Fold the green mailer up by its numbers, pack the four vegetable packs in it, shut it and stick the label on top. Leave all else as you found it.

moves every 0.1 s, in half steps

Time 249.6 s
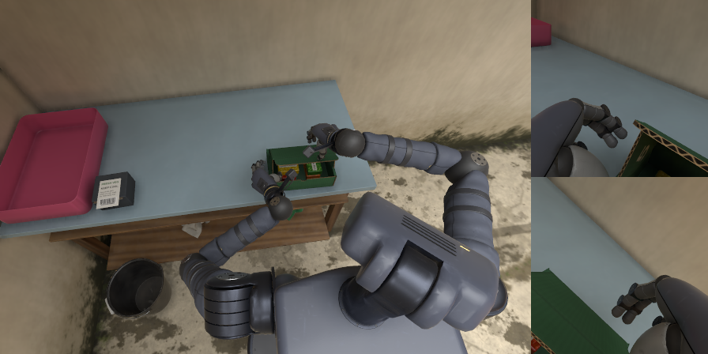C558 R532686398496599513471486595052t515514624i523580626m507581625r490541566l479539559e621655356 L496713395531563572585515450052t515487624i524419625m507420625r490461563l479461558e438712307

R456502494 L499492480503532486500r500500502
R454500494t502498500 L497498482501530482500
R456500494 L494508490497524476500
R456500494 L492518496495520470500r500499501
R456500494e459492512 L488524503495516468500
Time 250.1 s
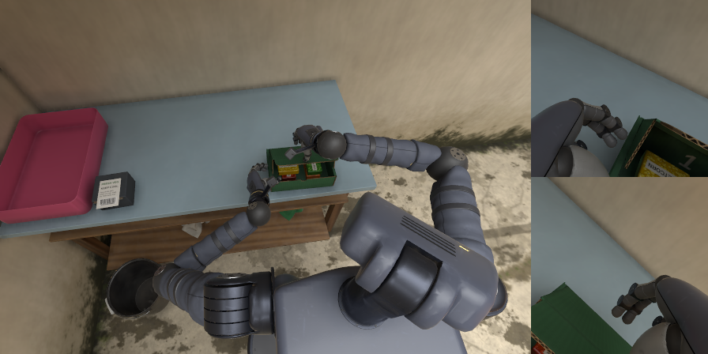C558 R520686397496599513471486595052t515514624i523580626m507581625r490541566l479539559e609655360 L496713391559554561572499431052t515486624i524419625m507420625r490461565l479461559e423706298

R456500494 L486526503493514468500e463474472
R456500494t501498500 L488526503493514468500e467470476
R456500494 L488526503493514468500
R470502495 L492520502495510476500
L496508500498504490500
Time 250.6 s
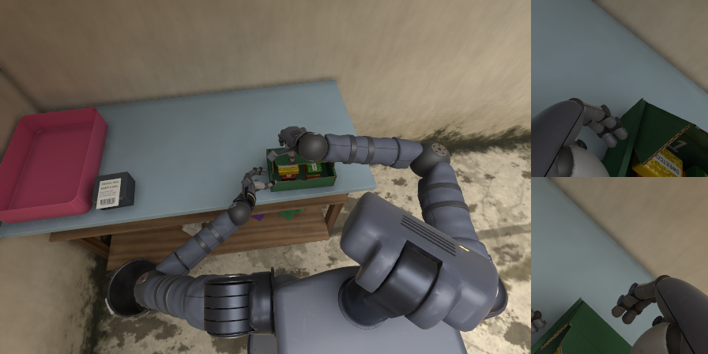C558 R509686395496599513471486595052t516513624i523580626m507581625r490541566l479539559e599653362 L494720391578538549560477423052t515486624i524419625m507420625r490460566l479461559e415700291

Rt500498500
hold
hold
hold
L503506514500502500500
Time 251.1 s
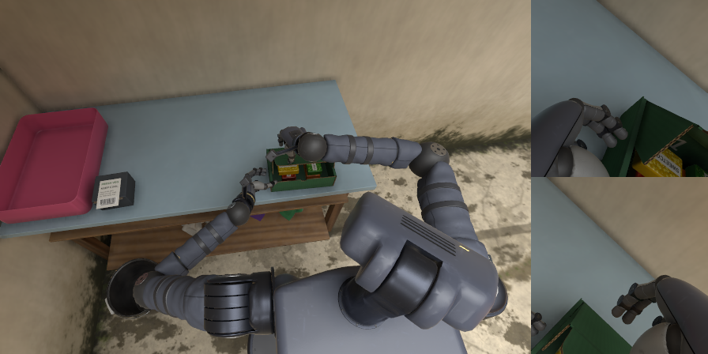C558 R509686395496599513471486595052t516513624i523580626m507581625r490541566l479539559e599653362 L494720391579538549559476423052t515486624i524419625m507420625r490460566l479461559e415700291

Rt499499501 L503512528500504500500
L504512536
R500502500 L502510534
R500510494500502500500 L501512520
R502520490 L500514508
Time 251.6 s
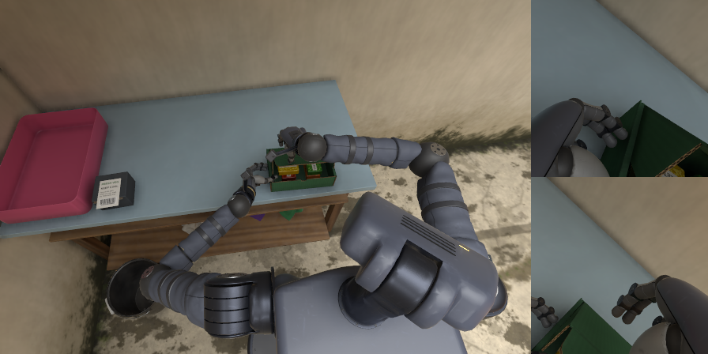C558 R509687395496599513472486595052t515513625i523580626m507581625r490541566l479539559e599654362 L494723399579538547558476422052t515486624i524419625m507420625r490460566l479461559e418701296

R501534488498502500500 L500516500
R502544490496502498500t499499499 L500514500
R500550496494502498500 L500512500
R498550506 Lt497500500
R499548514504498502500t500499500 Lt496499500
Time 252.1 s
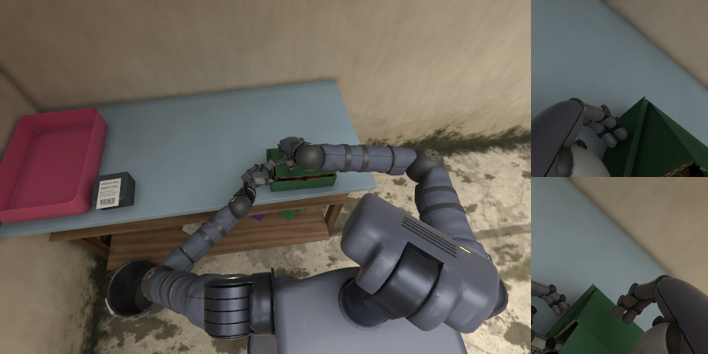C558 R509697393497599510473490596054t514512624i523580626m507581625r490541566l479539559e598660362 L495725399580538547558476422054t518489624i524419625m507420625r490460566l479461559e419702296

R499542520512498505500 Lt495498500
R499532526514498507500 Lt494497500
R499528528512498505500t501501500 Lt494496500
R499524528502500502500 Lt493495499
R497518528494500498500
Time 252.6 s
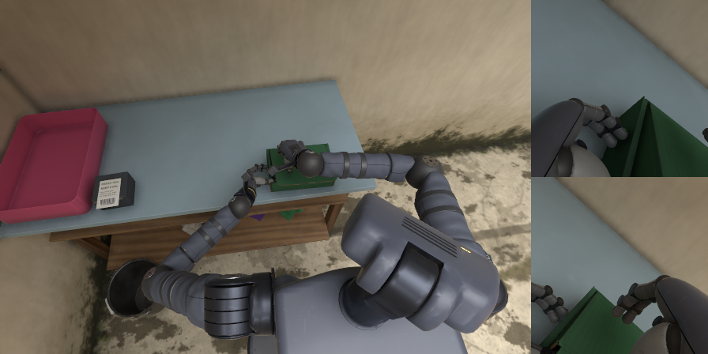C558 R509705399493598517472482594053t515513624i523580626m507581625r490541566l479539559e600665360 L495725399580538547558475422054t517489625i524419625m507420625r490460566l479461559e419702296

R495516530488500497500 Lt493495499
R497512526488502497500t500503501e486488505
R500500504498500500500t500504501e500492502 Lt493495499
R501488480508500504500e512498499
R503482468512500503500t500501500 Lt492494499
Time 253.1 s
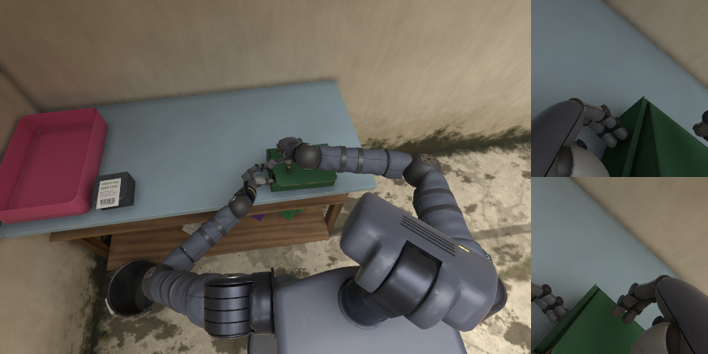C558 R509706401494599512472486595051t515514625i523580626m507581625r490541566l479539559e599664361 L495725399580538547558475422054t517488624i524419625m507420625r490460566l479461559e419702296

R505480470514500503500t500499500 Lt492494500
R501488482 Lt492494500i499501500
R500498494 Lt492494500
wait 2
Lt492493499
Li500501501
R498502504
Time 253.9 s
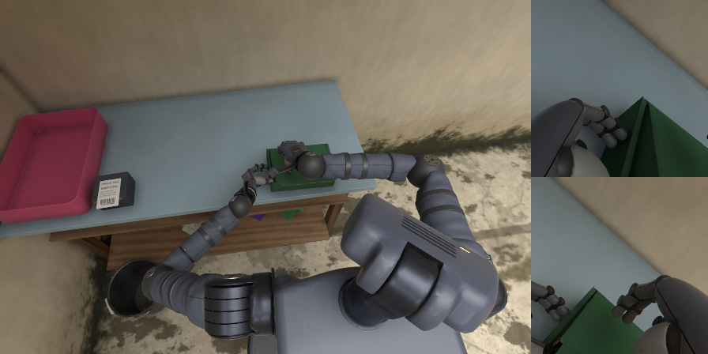C558 R509703396492598519473480594052t515514625i523580626m507581625r490541566l479539559e601664361 L495724399580538547558475422053t515488625i523419625m507420625r490460566l479461559e419702296

Lt492493499
Li501501500
Lt492492498
hold
R498498500500500498500 L496508500
R498480498494502496500 L496500496
R498458496490502494500 L496492490
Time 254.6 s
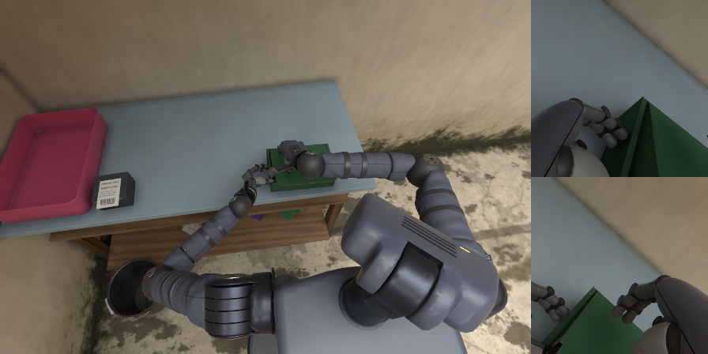C558 R509702396494598517473482595052t515514625i523580626m507581625r490541566l479539559e600663361 L495724398579538548558475423051t514486624i524419626m507420625r490460566l479461559e419702296

R498446494492502494500 L495486482e486486491
R500446494 L495482476
R500452498 L497486484t499498500i500503499
R500462504 Lt504503501
R500468510 L502500500t506506501i500500499
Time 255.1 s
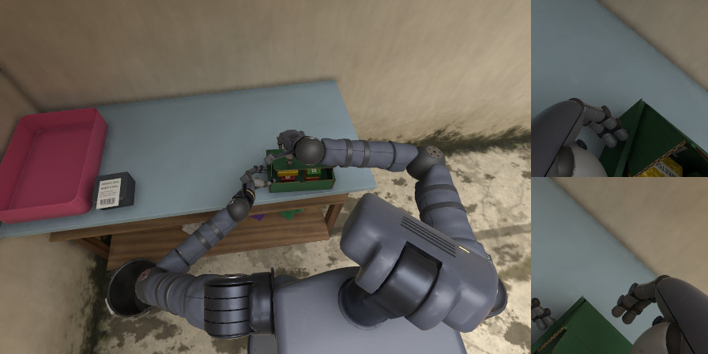C558 R509689396496599514473486595052t515514625i523580626m507581625r490541566l479539559e598656362 L494721395579538548558476422045t509481623i524421625m507420625r490460566l479461559e416700294

R498474510 Lt506506501i500499500
R498482506e500482502
R500492502e502490500
Re502496500
hold
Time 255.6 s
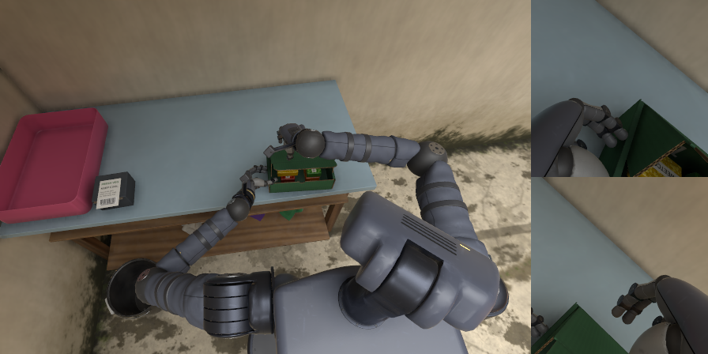C558 R508685397496599514473486595052t515514625i523580626m507581625r490541566l479539559e598653362 L494721395579538548558476422051t515487624i524420625m507420625r490460566l479461559e416700294

hold
hold
hold
R502500498
R502500498
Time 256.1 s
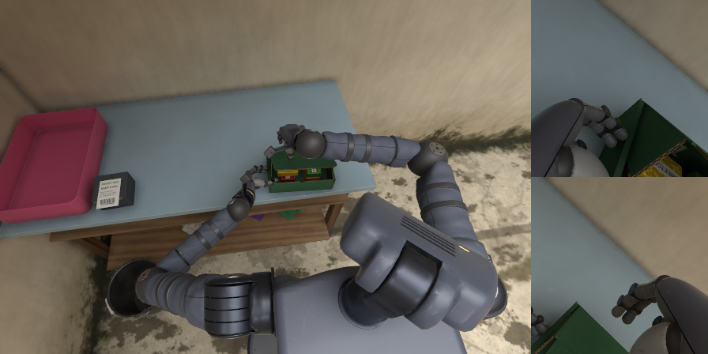C558 R509685397496599513473486595052t515514625i523580626m507581625r490541566l479539559e598653363 L494721395579538548558476422052t515487624i524420625m507420625r490460566l479461559e416700294

hold
hold
R498500496 L494506508500504500500
R498500496500502500500 L489512519500508500500
R498500496 L489510525
R496500496500502500500 L493504524
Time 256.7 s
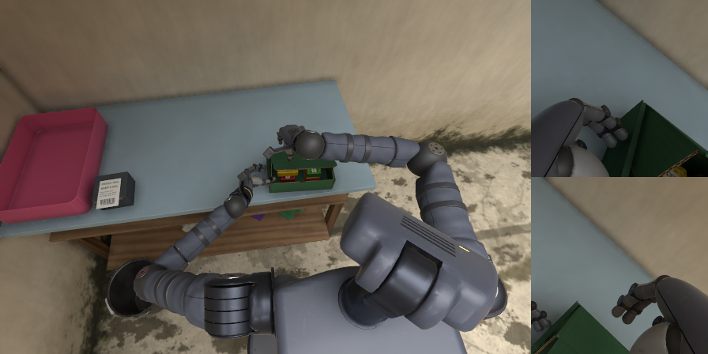C558 R508685396496599513474486596052t515514625i523580626m507581625r490541566l479539559e597653363 L493723398581538545555476420052t515487624i524420625m507420625r490460566l479461559e415698296

R498500494500502500500 L499504518
R498500494500504500500 L500510510
R498502494 L500514504
R496502496500502500500 L500516500
R498502498 L500514500t498498500
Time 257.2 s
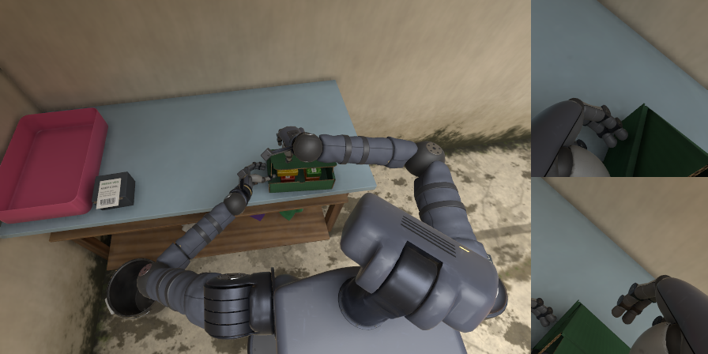C558 R508685395497599514477486596052t515514625i523580626m507581625r490541566l479539559e596653363 L493725401581537545555476420054t518489624i524420625m507420625r490460566l479461559e417699297

L500510500t496497500
Lt494496500
Lt493496499
Lt492495499
Lt491495499
hold
Lt491495500
Lt490495500
L498510500
hold
Lt490495499
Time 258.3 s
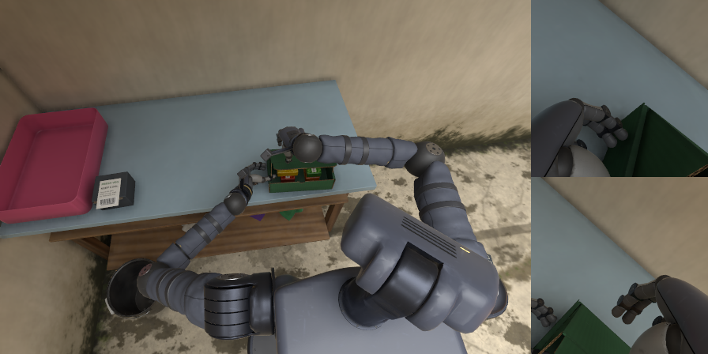C558 R508685395497599514477486596052t515514625i523580626m507581625r490541566l479539559e596653363 L493724401581537544555475420053t517488625i524420625m507420625r490460566l479461559e417699298

R500510498 Lt490494499
R499524486
R499538482498500500500 Lt489494499
R499544486494500498500
R500546494494500498500t500499499
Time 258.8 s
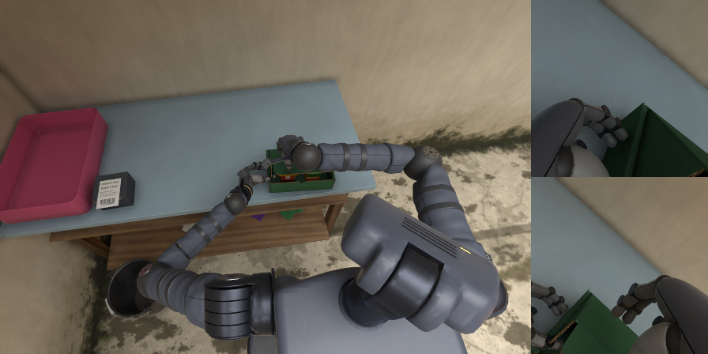C558 R508693391497599511477488597051t515515625i523580626m507581625r490541566l479539559e596657362 L493724400581537544555475420052t515487625i524420625m507420625r490460566l479461559e417699298

R498550502494500498500 Lt490494498
R498550510500500500500 Lt490494498
R499546518510498504500
R501540524516498505500
R501536528514500505500e512516495 Lt490495499
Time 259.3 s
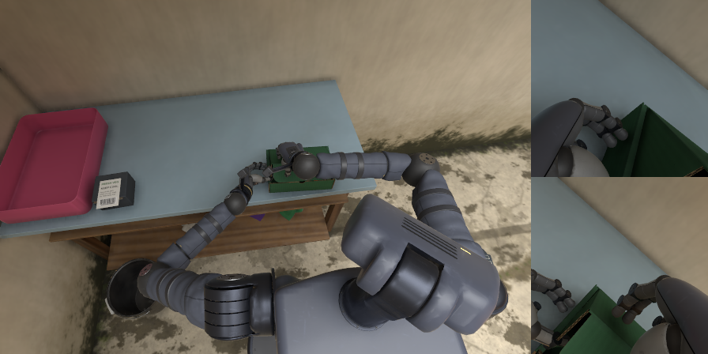C558 R507702393495599515476484596057t515509624i523580626m507581625r490541566l479539559e597663361 L493724400581537545555475420051t515486624i524420625m507420625r490460566l479461559e417699298

R499530532508500504500t499506501
R500526534500500500500t499507501
R500522536492500498500t499508501
R500518536488500497500t499509500
R499508520492502498500t499509500 Lt490496499
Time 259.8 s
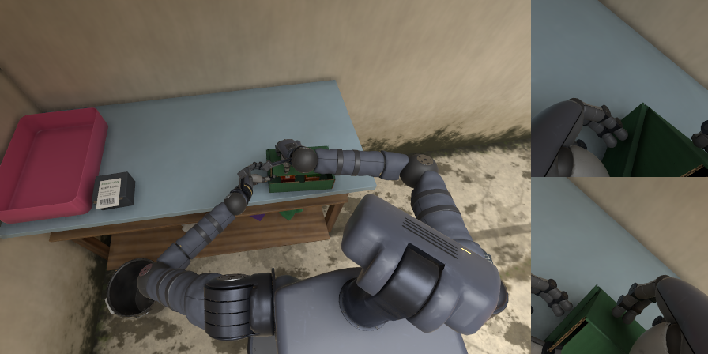C558 R507707400495599512475487596057t516509625i523580626m507581625r490541566l479539559e596664361 L493724400581537545555475420051t515486624i524420625m507420625r490460566l479461559e417699298

R502496496502502500500t499510500
R503488478510500502500t499510499
R503482472514500503500t499509499
R503486478512500503500t500503500i500498500m500498500r500500499
Rt501503500i500495500m500496500r500500497l500501498
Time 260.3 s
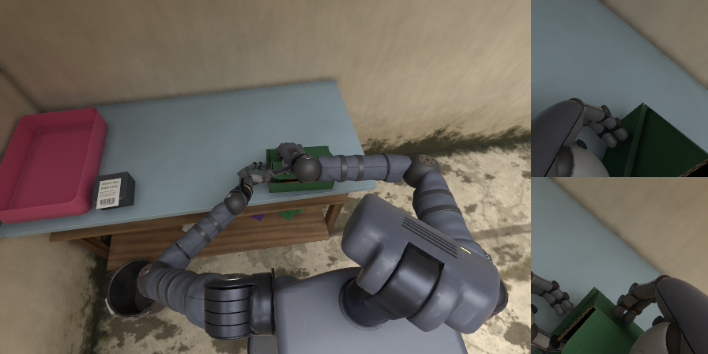C558 R507704395493598520476479595050t515515625i523581626m507580625r490541566l479539559e598664361 L493724401581537545555475420052t515487624i524420625m507420625r490460566l479461559e417699298

R500500500t501501500i500496500m500497500l501500497
Rt500503500i500495500m500497500r500500497l501501497
Rt500502500i500497500r500500497
Rm500499500l500501499
Rt500501500r500500499 L496508496
Ri500499500r500500501l500500501 L495496488
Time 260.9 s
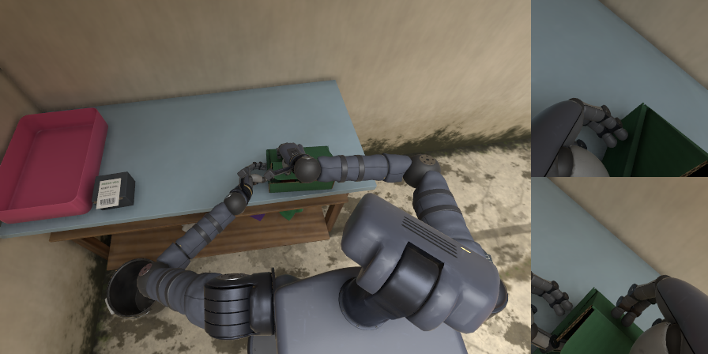C558 R507703395493598520476479595049t515514625i523578626m507577625r490541561l479540555e598664361 L493724400581538544555475420051t515486624i524420625m507420625r490460566l479461559e416699298

Rt500501500r500500502 L493488478
Rt499501500l500500502 L488482467
Rm500501500 L485482471498504508500t494499499
Rr500500501 L487488487495512520500t497500499e469452515
Rl500499501 L488492501491516528500t499501500
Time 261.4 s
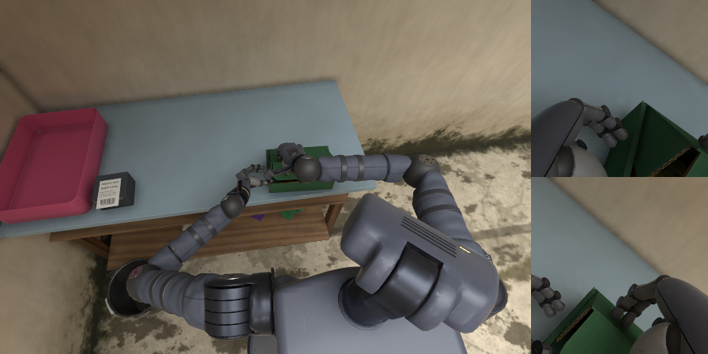C558 R507703395493598520476479595050t515513625i524578626m506577625r490541563l479540557e598664361 L491720395580542543555477420048t509483624i524420625m507420625r490460566l479461559e411693296

Rr500500501 L490494504490518533500t500502500
L492498504489516529500t501501500
L494506504493512520500t501500500
R500504504 L496516502497506512500
R498508508502500500500e500498500 L498526500t499499500
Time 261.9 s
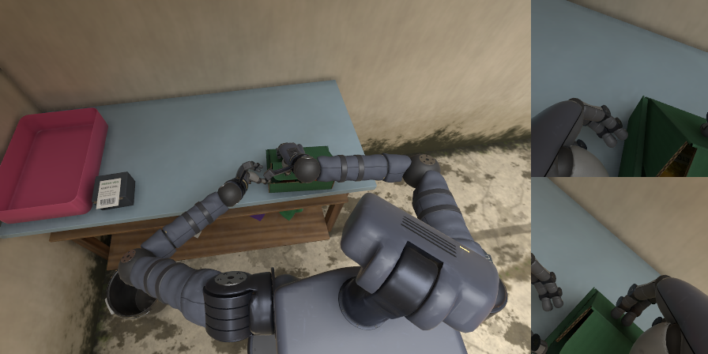C558 R507704395493598520476479595050t515513625i524578626m507578625r490541564l478539558e598664361 L489720395573562529549483415053t516488624i524420625m507420625r490460566l479461559e409685303

R501514514e500500500 L500526500
R501520520504500500500e500502500 L502522502t493497500
R501524522506500500500e502510498 Lt491496500
R499526520508500502500 Lt489495499
R501528512512500503500 Lt488494499
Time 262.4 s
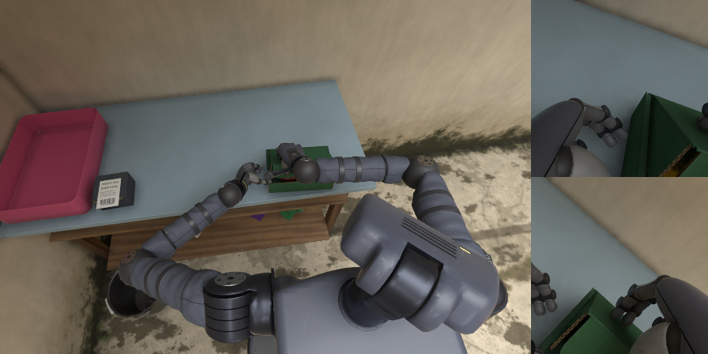C558 R507708398493597524476475594052t516510625i523578626m507578625r490541564l478539558e598666360 L488722395573563528549482414055t521490625i524420625m507420625r490460566l479461559e409686303

R502530504518498505500t499503500i500503500m500503500r500500502l501500501 L502514502500500502500t487493499
R502528498520498503500t499504499 Lt486493499
R502524496516500503500t499505499m500502500l500500501 Lt486493499
R502520494510500502500t499506499 Lt485492499
R502518494t499506500 Lt485492499
